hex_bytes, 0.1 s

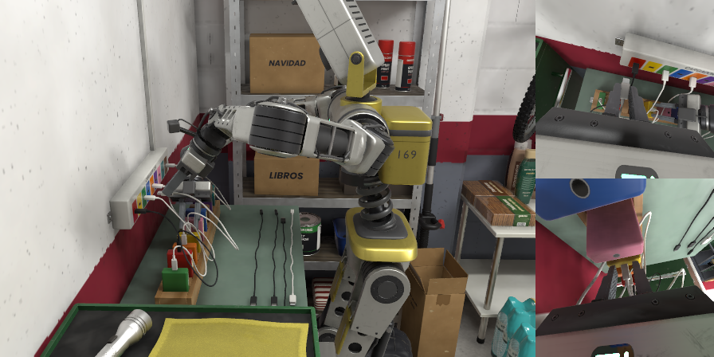R -213 584 1178, -1 77 -64, 100 0 -2, 27. L -227 418 1036, -64 76 2, 3 0 100, 15. Base. Camera 703, 0 35 93, 100 0 0

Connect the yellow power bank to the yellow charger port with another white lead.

8027FF776800800800C0882387183D800800800FFF800800800
